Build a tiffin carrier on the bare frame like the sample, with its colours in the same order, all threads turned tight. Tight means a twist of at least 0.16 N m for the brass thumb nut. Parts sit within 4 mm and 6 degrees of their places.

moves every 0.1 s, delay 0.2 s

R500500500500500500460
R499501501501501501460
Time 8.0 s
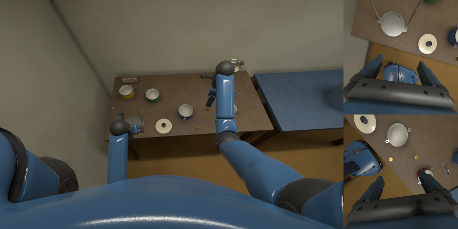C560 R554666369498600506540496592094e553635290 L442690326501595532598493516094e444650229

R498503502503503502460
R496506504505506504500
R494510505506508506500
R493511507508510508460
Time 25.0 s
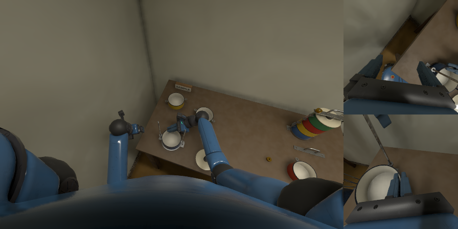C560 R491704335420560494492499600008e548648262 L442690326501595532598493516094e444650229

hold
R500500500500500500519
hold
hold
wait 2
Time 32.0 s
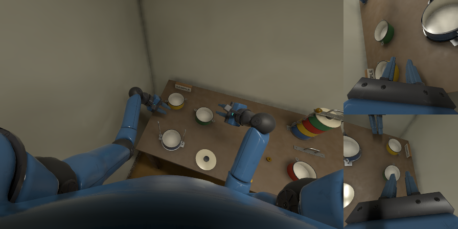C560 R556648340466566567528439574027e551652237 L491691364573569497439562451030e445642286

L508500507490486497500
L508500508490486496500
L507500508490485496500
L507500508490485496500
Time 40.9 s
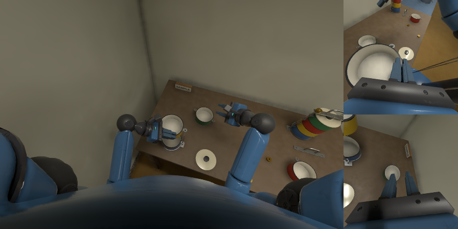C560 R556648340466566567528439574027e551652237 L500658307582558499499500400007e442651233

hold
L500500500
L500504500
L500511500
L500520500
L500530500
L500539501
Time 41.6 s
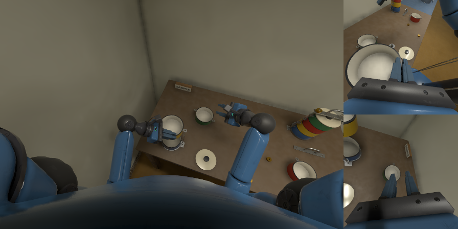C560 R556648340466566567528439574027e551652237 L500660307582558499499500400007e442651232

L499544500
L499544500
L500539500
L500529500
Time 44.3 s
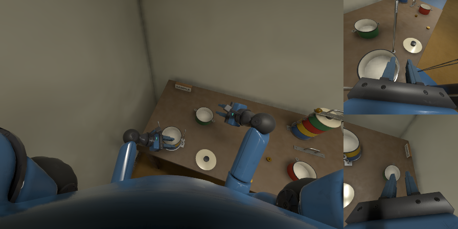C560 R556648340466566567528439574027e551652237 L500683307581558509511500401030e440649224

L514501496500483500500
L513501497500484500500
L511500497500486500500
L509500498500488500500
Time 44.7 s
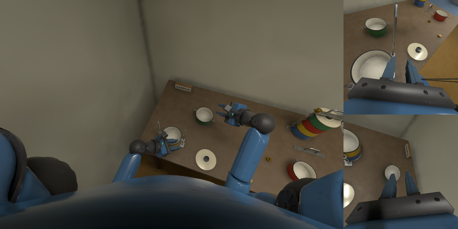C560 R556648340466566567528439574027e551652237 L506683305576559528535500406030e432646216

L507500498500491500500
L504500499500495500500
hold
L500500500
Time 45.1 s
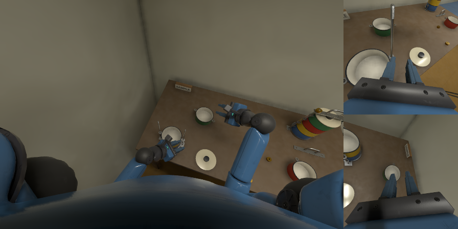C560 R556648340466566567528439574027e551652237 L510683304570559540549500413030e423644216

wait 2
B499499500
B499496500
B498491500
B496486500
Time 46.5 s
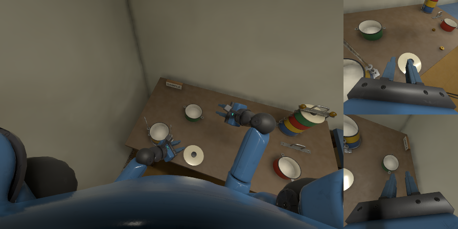C560 R556648340466566567528439574027e549652238 L510684304570559540550500413030e421644217

B488455500
B487453500
B486452499
B486451499
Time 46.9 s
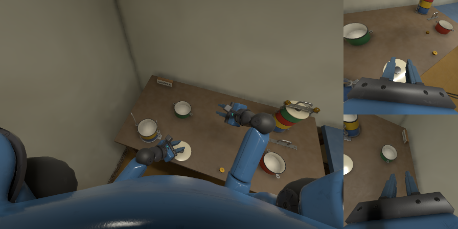C560 R556648340466566567528439574027e548652238 L510684304570559540550500413030e420644217

B487449500
B487449500
B486449500
B486449500
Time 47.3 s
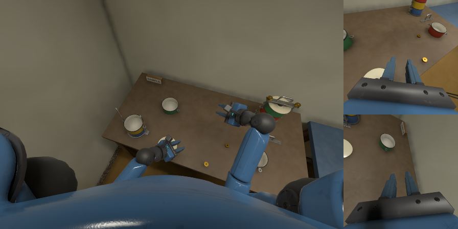C560 R556648340466566567528439574027e548652239 L510683304570559540550500413030e419644217

B486449500
B486451500
B487452500
B488454500
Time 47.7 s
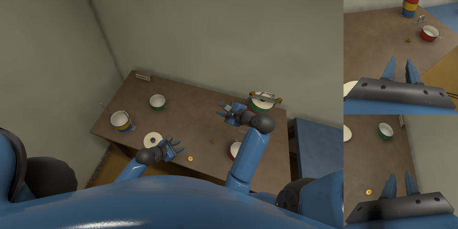C560 R556648340466566567528439574027e548652238 L509684304570559540550500413030e419644217

B488456500
B489459500
B490461500
B490464500
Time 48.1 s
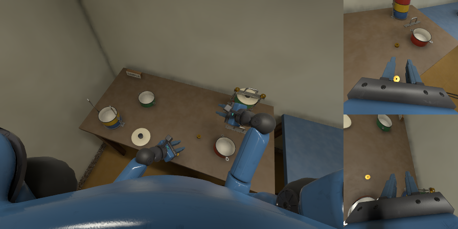C560 R556648340466566567528439574027e548652238 L509684304570559540550500413030e419644217

B491468500
B492472500
B493476500
B494480500
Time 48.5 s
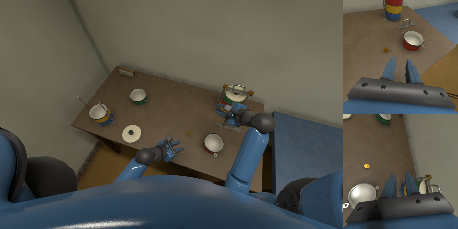C560 R556648340466566567528439574027e549652238 L509684304570560540550500413030e420644217

B496484500
B497488500
B498492500
hold
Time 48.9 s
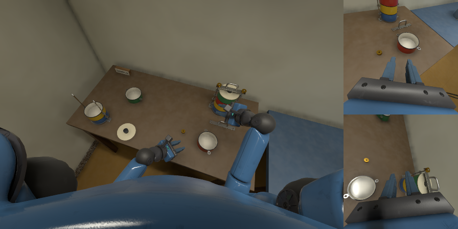C560 R556648340466566567528439574027e550652238 L509684304570559540550500413030e421644217

hold
hold
B499497500
B497490500
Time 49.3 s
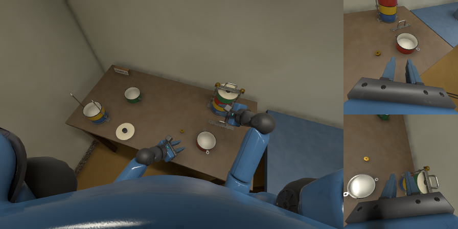C560 R556648340466566567528439574027e551652237 L509684304570559540550500413030e422644216

B495479500
B492469500
B490462500
B489460500
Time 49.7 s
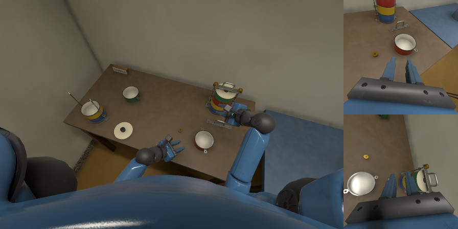C560 R557648340466566567527439574027e551652237 L510684304570559540550499413030e422644216

B490461500
B491466500
B493474500
B496484500
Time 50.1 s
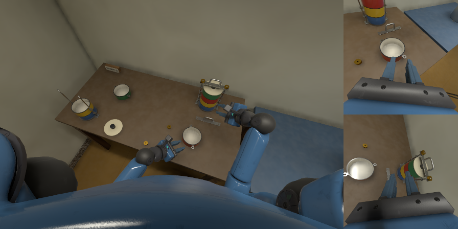C560 R555648340466566567528439574027e548652238 L509684305570560540550500413030e419644217

hold
hold
hold
hold
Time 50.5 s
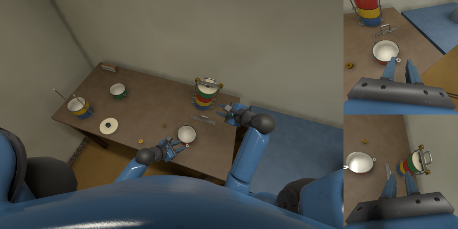C560 R555648340466566567528439574027e550652238 L509684305570560540550500413030e421644216

hold
hold
hold
hold
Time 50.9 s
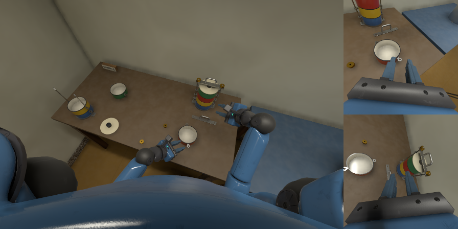C560 R556648340466566567528439574027e551652237 L510684304570559540550500413030e422644216

hold
hold
L500502507500499500500
L501504516500498500500
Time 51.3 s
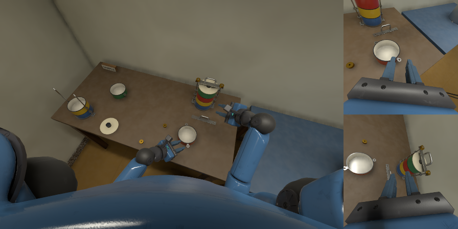C560 R556648340466566567528439574027e551652237 L510684304570559540550500413030e422644216

L501506525500496500500
L500509533500495500500
L500511539500494500500
L500511542500493501500
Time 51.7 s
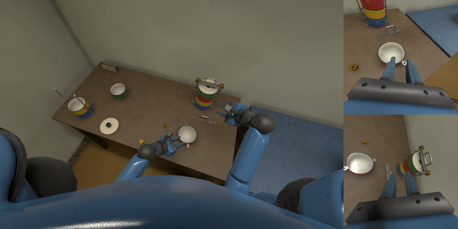C560 R556648340466566567528439574027e551652237 L510686313568559543554500416030e426646219

L500510539500493501500
L500508533500494500500
L499506524500496500500
L499504516500497500500
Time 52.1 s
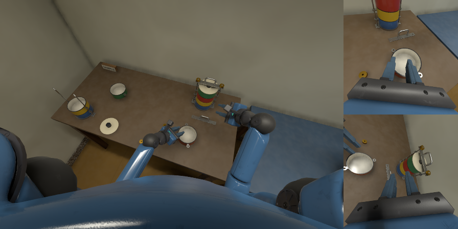C560 R556648340466566567528439574027e551652237 L510691330563560549561500421030e435650230

L500502508
hold
hold
L503506503
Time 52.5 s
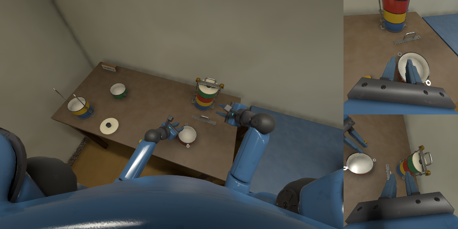C560 R556648340466566567528439574027e551652237 L510692336562560551564500423030e438651235

L506513507
L508518509500500501500
L508520508
L506517507
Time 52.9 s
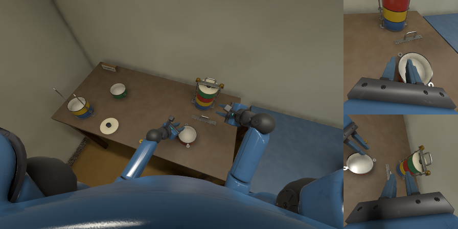C560 R556648340466566567528439574027e551652237 L512696339562560551564500423030e439651237

L504513504
L503511503
L503510502
L502506501
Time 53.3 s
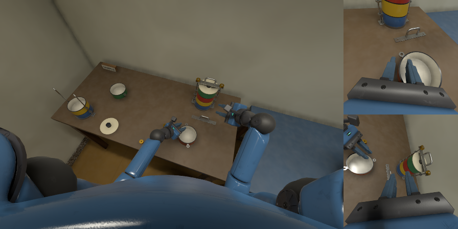C560 R556648340466566567528439574027e551652237 L514703341561560551564500423030e441651242

hold
hold
L500500500500500500470
hold
hold
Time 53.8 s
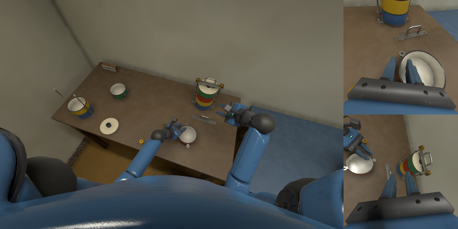C560 R556648340466566567528439574027e551652237 L515706342561560551564500423030e442652243

hold
hold
hold
hold
hold
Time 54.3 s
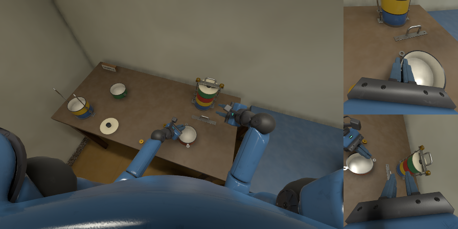C560 R556648340466566567528439574027e551652237 L515706342561560551564500423008e442652243

L499490500
L499480500
L495474501500499500500
L487472502500498500500
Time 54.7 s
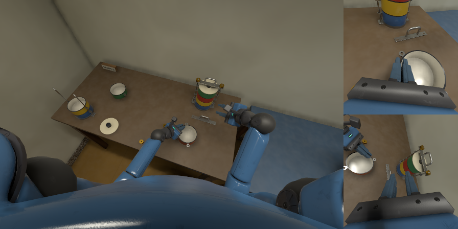C560 R556648340466566567528439574027e551652237 L515703342561560551564500423007e442652243

L473474505500495500500
L460478508500492500500
L453481509500491499500
L450482510500490499500
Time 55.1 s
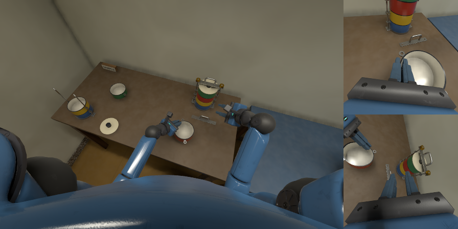C560 R556648340466566567528439574027e551652237 L506692343558561555568501427007e440651239

L449483510500490500500
L449483510500490501500
L449483510500490500500
L449483510501490500500
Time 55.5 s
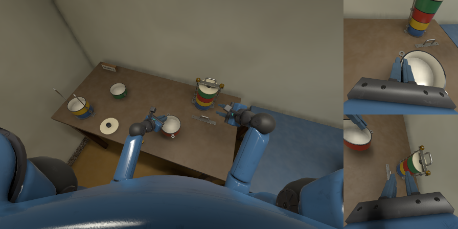C560 R556648340466566567528439574027e551652237 L484684348550560562578500437007e441651233

L449483510500489500500
L449483510500490500500
L448482511500490500500
L448482510500490500500
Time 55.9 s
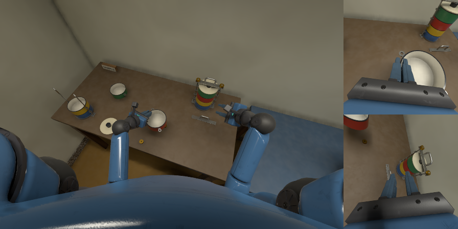C560 R556648340466566567528439574027e551652237 L461676352540560569587500450007e444650232

L448482510500490500500
L448483510500489500500
L448482510500489500500
L448482510500490500500
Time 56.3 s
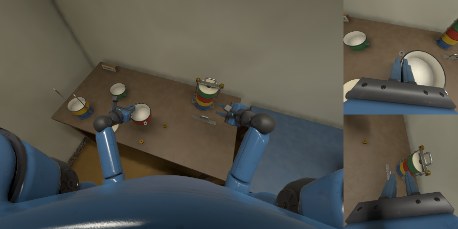C560 R556648340466566567528439574027e551652237 L439668356529560574593500463007e446651238

L448482510500490500500
L448483510500490500500
L449483510500490500500
L449482509500490500500
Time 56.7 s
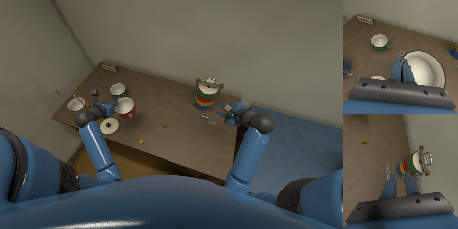C560 R556648340466566567528439574027e551652237 L416661360517560578598500478007e443652247

L449482509500490500500
L449482509500490500500
L449482508500490500500
L450482508500490500500
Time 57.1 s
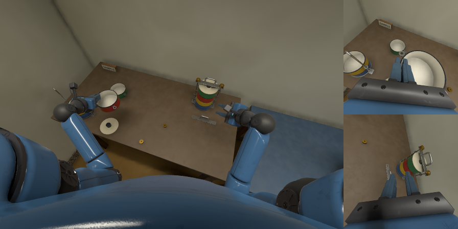C560 R556648340466566567528439574027e551652237 L393653365506560580600500493007e435650258

L453483508500491500500
L457484507500492500500
L468488504501493500500
L480492502501495500500
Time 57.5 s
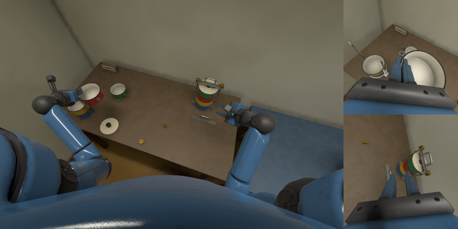C560 R556648340466566567528439574027e551652237 L371646369494560580600500507007e424647268

L490496501
hold
hold
hold
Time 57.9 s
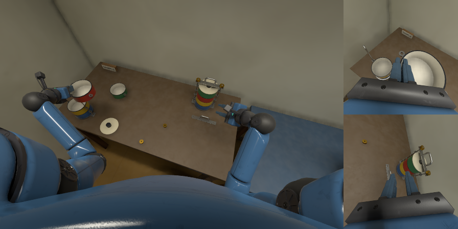C560 R556648340466566567528439574027e551652237 L363643370490560580599500513007e419644272

hold
hold
L501499500
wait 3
L491497501500499500500
L480495502500497500500
L468494504500494499500
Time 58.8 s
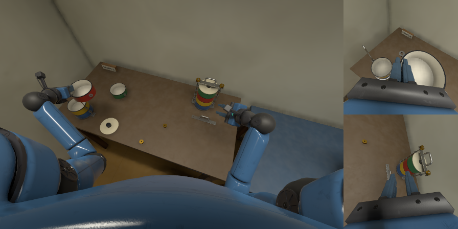C560 R556648340466566567528439574027e551652237 L363643370490560580599500513007e419644272

L458494506500492499500
L451497507500491500500
L449500507500491500500
L451504507500491500500
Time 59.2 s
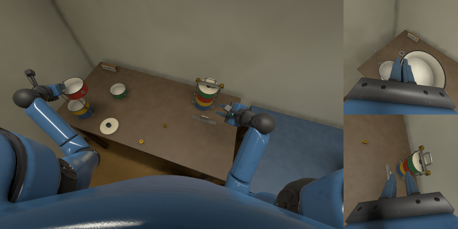C560 R556648340466566567528439574027e551652237 L350641372484560578598500520007e412640276

L458508506500492501500
L475515503500495501500
L491522501
L498524500500499500500
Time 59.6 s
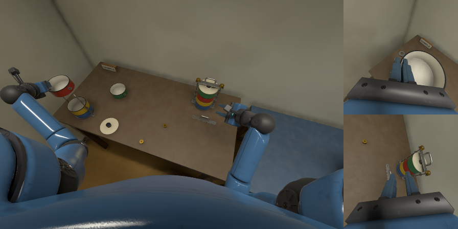C560 R556648340466566567528439574027e551652237 L329643375474560576595500533007e402633282

L500521499
L501516499
L501511500
L501507500
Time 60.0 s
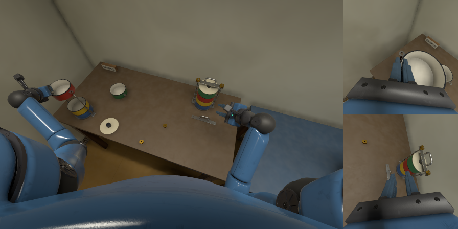C560 R556648340466566567528439574027e551652237 L326653376472560575594501535007e402634281

L501505499
L500503499
hold
hold
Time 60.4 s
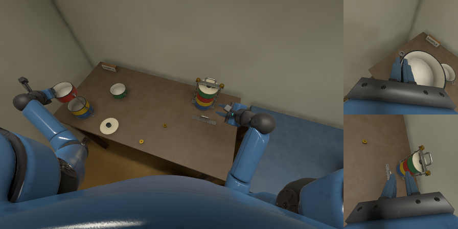C560 R556648340466566567528439574027e551652237 L326657376472560575594501535007e403634280

hold
L501504500
L501510500
L501520500
L500528500
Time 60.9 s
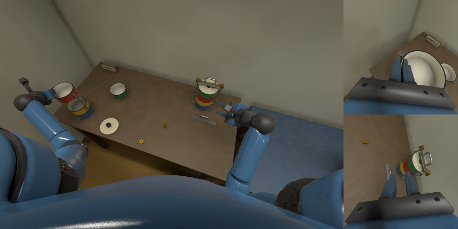C560 R556648340466566567528439574027e551652237 L326658376472560575594501535007e403634280

L500535499
L500536499
L500529499
L501519499
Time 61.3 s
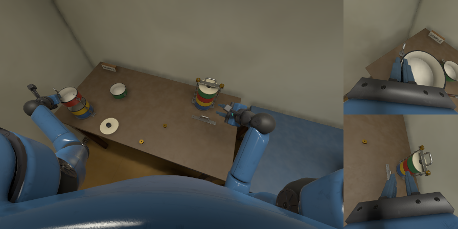C560 R556648340466566567528439574027e551652237 L326670376472560575594501535007e404635280

L501512499
L501508500
L500503500
hold
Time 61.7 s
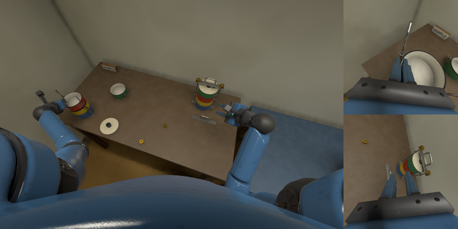C560 R556648340466566567528439574027e551652237 L326681376472560575594501535007e403635280

hold
L500499500500500500519
hold
hold
hold
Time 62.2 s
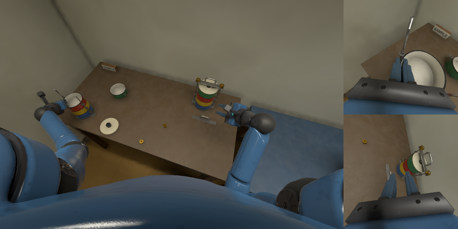C560 R556648340466566567528439574027e551652237 L326682376472560575594501535007e403634281

hold
hold
L500499499
L501491496
L503482494500500500504
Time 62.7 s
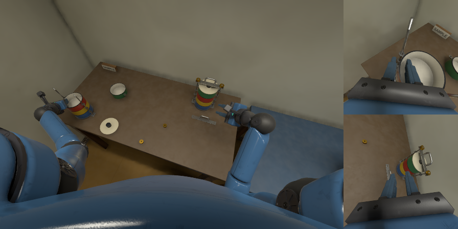C560 R556648340466566567528439574027e551652237 L326682376472560575594501535026e403634281

L506474494
L511470498499501499500
L521469510498503499500
L531472522498505499500
